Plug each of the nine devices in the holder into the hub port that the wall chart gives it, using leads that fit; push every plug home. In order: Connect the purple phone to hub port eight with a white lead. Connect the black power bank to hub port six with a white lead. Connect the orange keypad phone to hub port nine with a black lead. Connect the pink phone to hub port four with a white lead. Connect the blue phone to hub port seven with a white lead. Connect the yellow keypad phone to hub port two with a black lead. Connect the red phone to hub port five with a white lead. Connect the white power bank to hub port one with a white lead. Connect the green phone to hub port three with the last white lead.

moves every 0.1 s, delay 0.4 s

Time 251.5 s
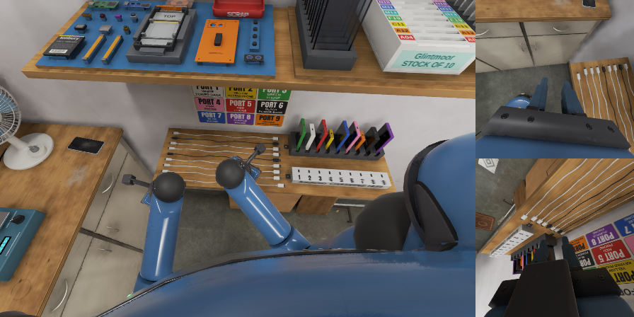C558 R513665342530581551419494558030e545652263 L427664318448581525538496592030e442652235

B524528440
B519524449
B514518462
B508510478
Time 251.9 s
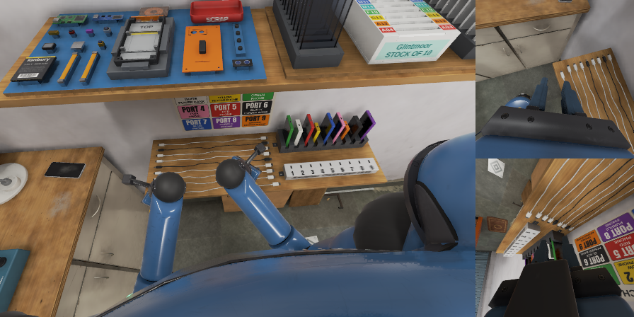C558 R513665341530581550419494558030e547652262 L428665317448582525538496592030e443652235

hold
hold
hold
hold
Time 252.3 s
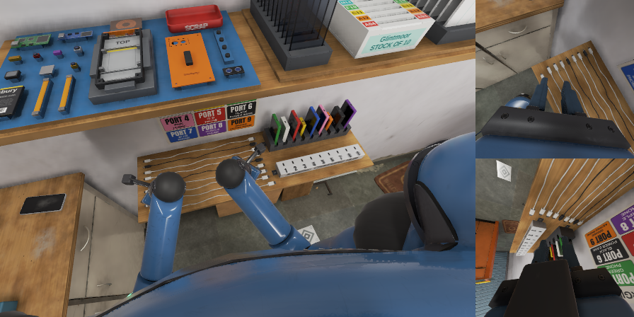C558 R513665341530581550419495558030e548652261 L428665317448582524538497592030e445652232

hold
hold
R498503504 L498504504
R498507509498501499500 L498507509499499500500
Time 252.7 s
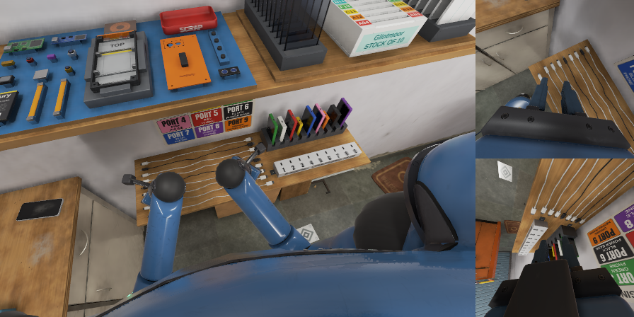C558 R513665342530581551419494558030e546652262 L427665317448582525538496592030e444652233

R497512515497502499500 L496511515498499500500
R495516520497502499500 L494515520498499499500
R495514517497502499500 L495514517498499499500
R496509511498501499500 L496509512
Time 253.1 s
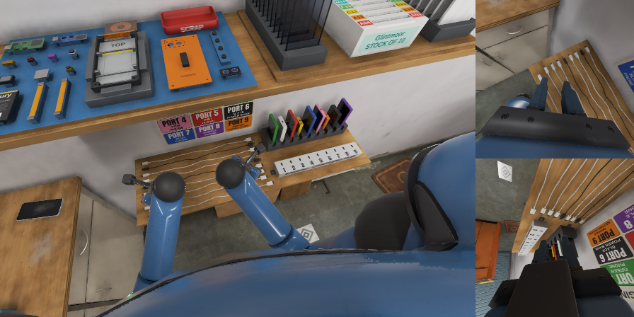C558 R513666343531581550419495558030e546652263 L427666318448582524538497593030e445652234

R498503505 L498504505499499500500
R500500500500500500500
hold
hold
